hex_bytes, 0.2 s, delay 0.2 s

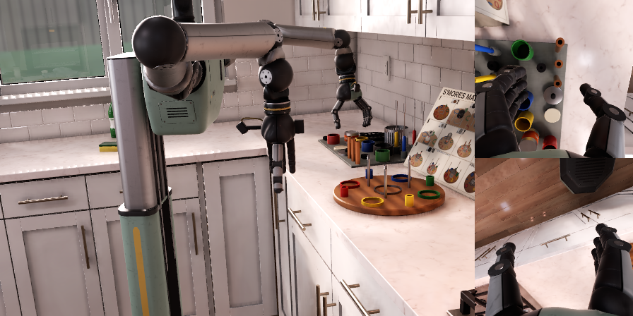R 74 380 1251, 0 100 0, 15 0 99, 126, tips 0 -75 145, 23 74 147, 0 74 147, -23 74 147. L 391 433 2032, 4 95 -30, -99 1 -11, 88, tips 0 53 145, 23 -52 147, 0 -52 147, -23 -52 147. Base. Camera 573, -2 26 97, 100 7 0

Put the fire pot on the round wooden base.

80080080080080080000080080080080080080080080080080080080081C5EA95F9077DE4E04D6800800800800800800800800800800800800800800800
